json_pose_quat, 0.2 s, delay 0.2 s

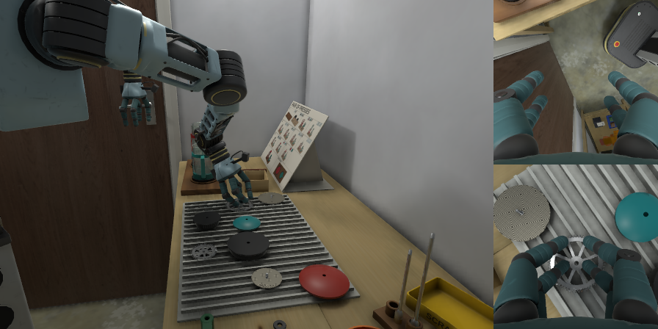R 505 -173 798, 14 -48 -87, -96 -27 0, 17, tips 19 -17 131, 19 17 131, -19 16 131, -19 -16 131. L 452 279 999, 0 0 -100, -87 -50 0, 80, tips 19 48 131, 19 -48 131, -19 -48 131, -19 48 131. Base. Camera -158 -746 1201, 73 61 -32, 64 -77 -1
{"right": {"position": [0.505, -0.173, 0.798], "rotation": [0.156, 0.771, -0.582, 0.207], "gripper": 0.017, "thumb": [0.019, -0.017, 0.131], "index": [0.019, 0.017, 0.131], "middle": [-0.019, 0.016, 0.131], "ring": [-0.019, -0.016, 0.131]}, "left": {"position": [0.452, 0.279, 0.999], "rotation": [0.002, 0.866, -0.500, 0.000], "gripper": 0.080, "thumb": [0.019, 0.048, 0.131], "index": [0.019, -0.048, 0.131], "middle": [-0.019, -0.048, 0.131], "ring": [-0.019, 0.048, 0.131]}, "base": [0.000, 0.000, 0.000]}

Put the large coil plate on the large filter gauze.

{"right": {"rotation": [0.155, 0.771, -0.582, 0.207], "gripper": 0.005, "thumb": [0.019, -0.011, 0.131], "index": [0.019, 0.010, 0.131], "middle": [-0.019, 0.011, 0.131], "ring": [-0.019, -0.011, 0.131]}, "left": {"position": [0.451, 0.278, 0.999]}}
